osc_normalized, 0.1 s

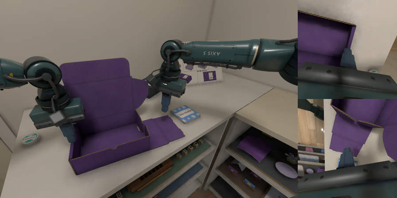R 487 -196 107, -2 7 -100, 77 63 2, 0. L 448 125 87, 1 0 -100, -10 100 0, 0. Base. Camera 113 -25 394, 82 -23 -52, -27 -96 0

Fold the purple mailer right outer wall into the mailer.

[0.008, -0.079, -0.004, -0.011, -0.013, 0.111, 1.00, 0.000, 0.000, 0.000, 0.000, 0.000, 0.000, 1.00, 0.000, 0.000, 0.000]
